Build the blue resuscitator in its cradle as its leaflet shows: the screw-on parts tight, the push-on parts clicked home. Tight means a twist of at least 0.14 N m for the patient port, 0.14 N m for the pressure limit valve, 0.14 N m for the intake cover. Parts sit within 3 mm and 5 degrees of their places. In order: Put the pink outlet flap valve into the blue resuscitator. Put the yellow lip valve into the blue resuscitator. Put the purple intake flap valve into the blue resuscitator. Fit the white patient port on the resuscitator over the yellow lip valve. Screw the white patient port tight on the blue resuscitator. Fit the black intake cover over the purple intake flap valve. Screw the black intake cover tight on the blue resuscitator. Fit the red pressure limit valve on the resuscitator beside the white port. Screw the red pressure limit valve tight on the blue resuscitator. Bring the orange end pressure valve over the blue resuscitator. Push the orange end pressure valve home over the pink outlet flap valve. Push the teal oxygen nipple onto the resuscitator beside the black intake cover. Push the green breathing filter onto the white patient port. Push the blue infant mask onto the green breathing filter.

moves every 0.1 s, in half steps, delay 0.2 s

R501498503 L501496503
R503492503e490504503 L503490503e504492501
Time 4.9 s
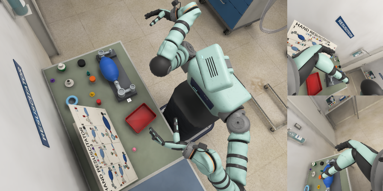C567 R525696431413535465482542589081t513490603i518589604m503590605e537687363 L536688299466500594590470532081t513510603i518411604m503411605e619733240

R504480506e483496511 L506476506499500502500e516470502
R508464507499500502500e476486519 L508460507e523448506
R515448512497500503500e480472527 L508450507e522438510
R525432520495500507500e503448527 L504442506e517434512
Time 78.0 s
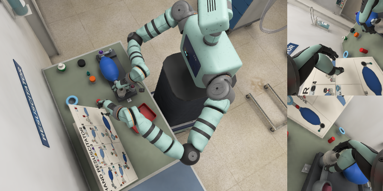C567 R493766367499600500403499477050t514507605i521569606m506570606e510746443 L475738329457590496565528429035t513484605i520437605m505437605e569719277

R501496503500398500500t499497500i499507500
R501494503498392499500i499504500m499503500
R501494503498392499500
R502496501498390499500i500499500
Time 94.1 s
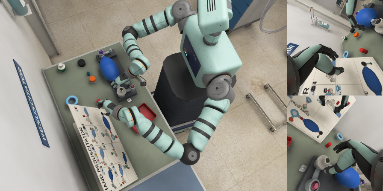C567 R493752367501600500403501476063t513502604i520577605m505577605e504735441 L474738329457590496565528429035t513484605i520437605m505437605e569719277

Re571566455
Re547536470
hold
hold
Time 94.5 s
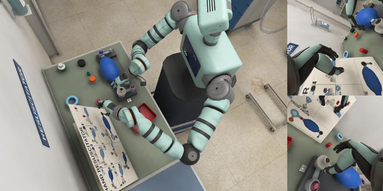C567 R493753367501600500403501476063t513502604i520577605m505577605e519753432 L475738329457590496565528429035t513484605i520437605m505437605e569719277

hold
R484490520490498511500t500503500i500497500m500497500
R466484537480494525500t500509500
R447480553475488534500t500503500i500498500m500498500
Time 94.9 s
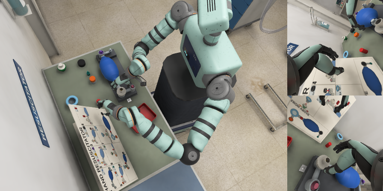C567 R493753367499600499403499476063t513502604i520577605m505577605e521755431 L474738329457590496565528429035t513484605i520437605m505437605e569719277

R432480565475484540500t500507500i500497500m500497499e459460651
R421482572485480537500t500498500i500499500m500499500e474452650
R416488574496478530500e492450635
R414498575505478523500e503448618
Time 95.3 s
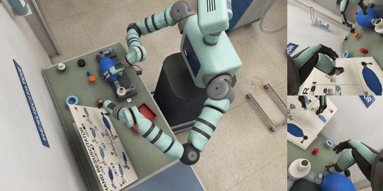C567 R476749381472594480411467468052t513508604i520573605m505573605e509745466 L474738329457590496565528429035t513484605i520437605m505437605e569719277

R415506578511480517500e507446598
R417514579515480512500e512448581
R419522577516480508500e511452565
R426530576516482508500e510458550
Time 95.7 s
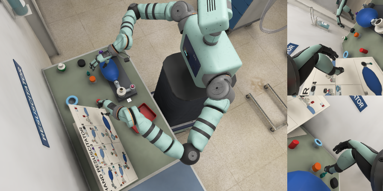C567 R459750396462591482422458454055t513506604i520573605m505573605e510736484 L474738329457590496565528429035t513484605i520437605m505437605e569719277

R434536572515486505500
R443536565513488507500
R453534553508490507500
R464528542504492506500
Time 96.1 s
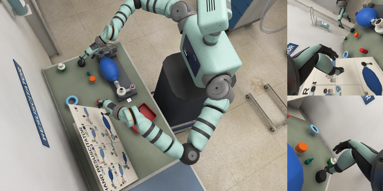C567 R442757412460591488431461439055t513505604i520573605m505573605e512727496 L474738329457590496565528429035t513484605i520437605m505437605e569719277

R473522533502496505500
R487512519501498503500
R498502506
hold
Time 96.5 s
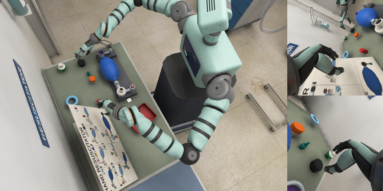C567 R434764421456589489436460435055t513505604i520573605m505573605e514725499 L474738329457590496565528429035t513484605i520437605m505437605e569719277

hold
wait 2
R504496495
hold
R503496497
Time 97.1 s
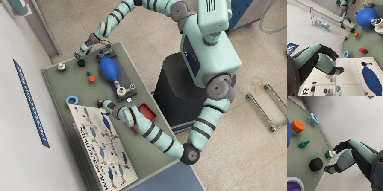C567 R434764421456589489436460434055t513505604i520573605m505573605e514725499 L474738329457590496565528429035t513484605i520437605m505437605e569719277

hold
hold
R496510499502504488500
R489524496505506474500
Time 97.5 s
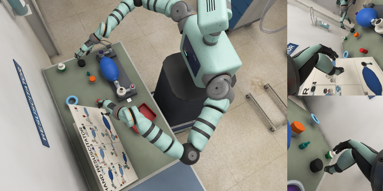C567 R434764421456589489436460434055t513505604i520573605m505573605e514725499 L474738329457590496565528429035t513484605i520437605m505437605e569719277

R485528495508506467500
R484528496509504463500
R486524497509500463500
R488522498509496469500
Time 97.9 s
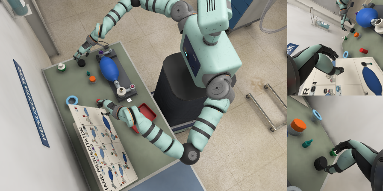C567 R433769420471596493428474435055t513505604i520573605m505573605e509722494 L474738329457590495565528429035t513484605i520437605m505437605e569719277

R493522495507494475500
R497524497505496480500
R500522500503498491500
R502522501
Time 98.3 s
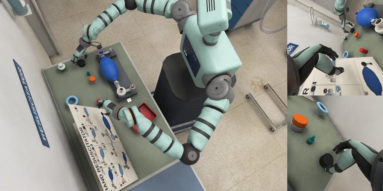C567 R430776420495600499426496433055t513505604i520573605m505573605e503719484 L474738329457590495565528429035t513484605i520437605m505437605e569719277

R504512501
hold
hold
hold
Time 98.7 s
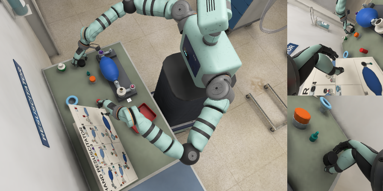C567 R430781419500600501427500432055t513505604i520573605m505573605e502721481 L474738329457590496565528429035t513484605i520437605m505437605e569719277

hold
hold
R502496501
hold
R502496501
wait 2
R502496501500502500500t500504500i500497500m500497500 L500502506502500501500
R502496501500504500500t500506500i500495500m500495500 L498506512
Rm500495500 L497508514502498501500
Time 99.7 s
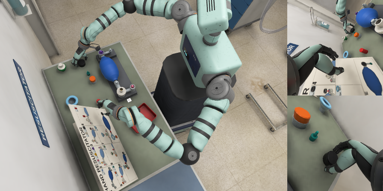C567 R430780420500600501426500432055t513505604i520573605m505573605e502721481 L474738329457590496565528429035t513484605i520437605m505437605e569720277

Rt500505500i500495500m500495500 L498510516
Rt500504500i500495500m500495500 L498512518502498501500
Rt500504500i500495500m500495500 L498514518504498501500
Rt500499500i500495500m500495500 L495516520504496501500
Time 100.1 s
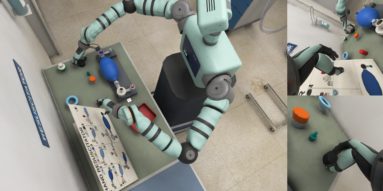C567 R430780420500600501425500433045t513511604i520568605m505568606e502721481 L473741332457590497566529430035t513484605i520437605m505437605e568721278

R504494499t500504500i499498500m500498499 L494516523506496502500
R503482499t500513498i499496499m500496498 L496516524506496502500
R502468501499498502500t501521497i499494499m500494498 L496518522504496501500
R508462503498490506500t501521496i499492499m500492498 L496518522504494499500
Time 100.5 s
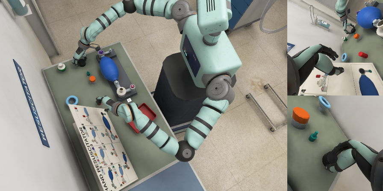C567 R430780420500600501425500433041t513511604i520565606m505565605e502721482 L472745337456590499567532433035t513484605i520437605m505437605e565727282

R513462505497480509500i499490498m500490498 L496516522506494500500
R520460509498470512500i499489498 L497514520504496501500
R529460513500458513500 L497514520504496501500
R533462514500452511500t501519496 L497514520504496501500
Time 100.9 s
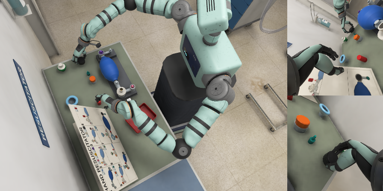C567 R431772420494600499433495426039t513514604i520565605m505565605e504718487 L470750342456590500570535437035t513484605i520437605m505437605e564731285

R534464512503450510500 L498514518504496501500
R534468512504448506500 L498514516504496499500
R535472510506446502500 L499512515504496499500
R535474510506446500500 L497512514504496501500
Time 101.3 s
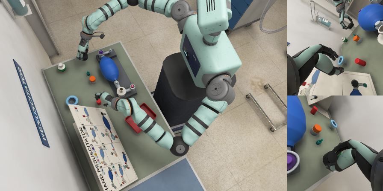C567 R437765423487599497459492409039t513514604i520565605m505565605e507717492 L469753346455590501571536440035t513484605i520437605m505437605e563735288

R535476510506448500500 L498510512504496501500
R535478510506448500500 L500508513
R535478508509448499500e489486483 L500508513502498501500
R537480509508448496500e486484480 L500508513504496501500
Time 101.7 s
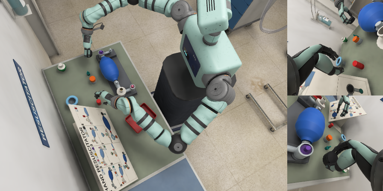C567 R445760426487599496503497400039t513514604i520565605m505565605e506716492 L468757349455589503573538444035t513484605i520437605m505437605e562739291

R537482509508448494500 L500508511
R537484509506452494500 L501508509502498501500
R535484508505456491500 L499506508
R533488508506462489500 L499504508
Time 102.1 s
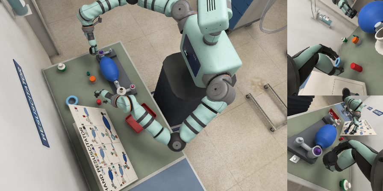C567 R451757428489599497537501407039t513514604i520565605m505565605e505713490 L467759352455589503574540445035t513484605i520437605m505437605e562741293

R530492506506468489500 L501504509503498499500
R524500504503476491500 L502504507
R516506502502484494500 L501502504
R511504500 L501500503
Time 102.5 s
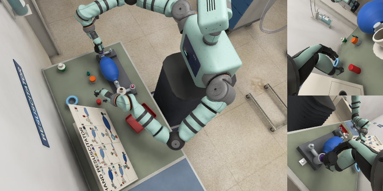C567 R458755430497600498562501422039t513514604i520565605m505565605e503712487 L467761354455589504575540447035t513484605i520437605m505437605e561743295

R506500500
hold
hold
hold
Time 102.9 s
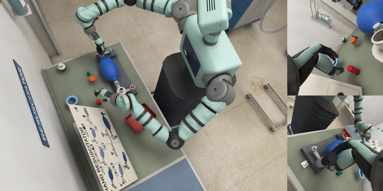C567 R460756430499600499568500427039t513514604i520565605m505565605e503712486 L467762355455589504575540447035t513484605i520437605m505437605e561744296

hold
hold
L501498496
hold
L503496497
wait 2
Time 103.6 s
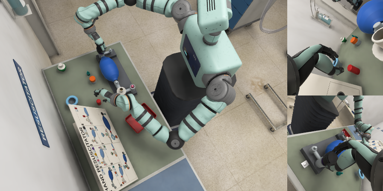C567 R460756430499600499568500426039t513514604i520565605m505565605e503712486 L466762354455589504575540447035t513484605i520437605m505437605e561744296

hold
R503496499e498528487
Re500550481
Re502554477
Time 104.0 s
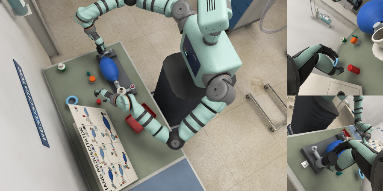C567 R460756430499600499568500427039t513514604i520565605m505565605e503715486 L467762354455589504575540447035t513484605i520437605m505437605e561743296

Re501550473
Re501546468
Re501542468
hold
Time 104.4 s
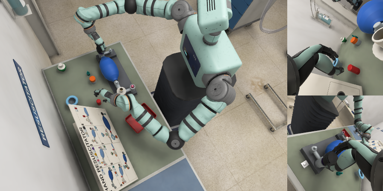C567 R460756430499600499568499426039t513514604i520565605m505565605e504723483 L467762354455589504575540447035t513484605i520437605m505437605e561743296

hold
hold
hold
R504504499503498499500e498508487
R504512499e498512487
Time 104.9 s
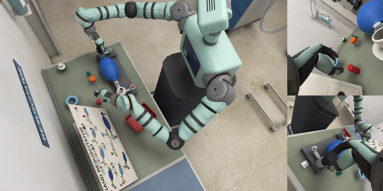C567 R460756430499600499568500426039t513514604i520565605m505565605e504729480 L467762354455589504575540447035t513484605i520437605m505437605e561744296

R503514499
R503514499502500501500
R503512499
R504512501
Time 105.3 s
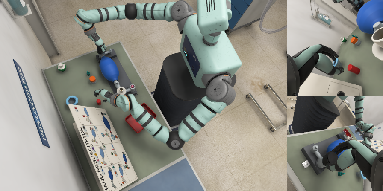C567 R460759430500600500568500427039t513514604i520565605m505565605e504731478 L467762354455589504575540447035t513484605i520437605m505437605e561744296

R504512501
R503512499
Rt502520496i499490499m499490498
hold
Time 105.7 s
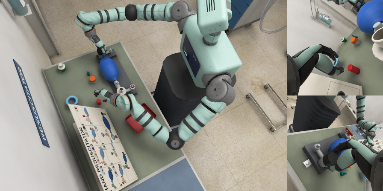C567 R460762430500600501568501427039t513514604i520565605m505565605e505733478 L467762354455589504575540447035t513484605i520437605m505437605e561744296

hold
hold
R503500499500536500500
R503500499500572500500
